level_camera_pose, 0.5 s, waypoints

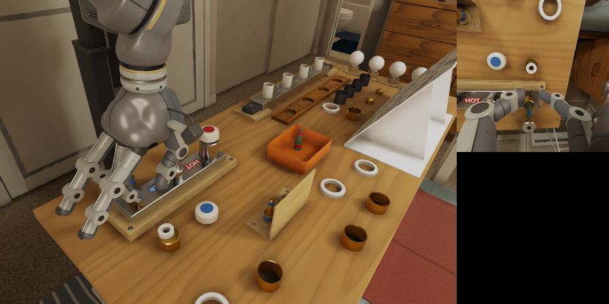R -116 353 371, -6 100 -8, -64 -9 -76, 24, tips 0 -27 175, 30 122 159, 0 21 178, -30 122 159. Base. Camera 468, 3 60 80, 100 -4 0
R471588343494600492436491424024t500500500i500500500m500500500r500500500 B500500500

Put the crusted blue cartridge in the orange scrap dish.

R461583353493599491436489424022t500502501i500503497m500501501r500503497
